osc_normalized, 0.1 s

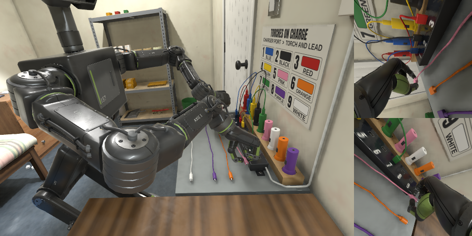R 569 -120 835, 6 -25 -97, 99 13 3, 2, tips 17 34 107, 19 56 108, 7 44 67, -10 42 59, -22 40 54. L 534 308 847, -1 71 -71, -99 -9 -7, 4, tips 13 -33 125, 16 -60 126, 6 -44 66, -10 -42 59, -22 -40 53. Base. Camera 446 -584 1241, -16 88 -44, 99 12 -11

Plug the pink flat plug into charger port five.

[-0.006, 0.014, 0.037, 0.023, -0.015, -0.014, 1.00, 0.000, 0.000, 0.000, 0.001, -0.006, -0.005, 0.000, 0.000, -0.007, 0.000, 0.000, 0.000, 0.005, 0.006, -0.007, -0.011, -0.016, 0.036, -0.002, 0.002, 0.014, 1.00, 0.000, -0.006, 0.000, 0.000, 0.006, 0.000, 0.000, 0.000, 0.000, 0.000, 0.000, 0.000, -0.002, -0.006, -0.007, 0.000, 0.000, 0.000]
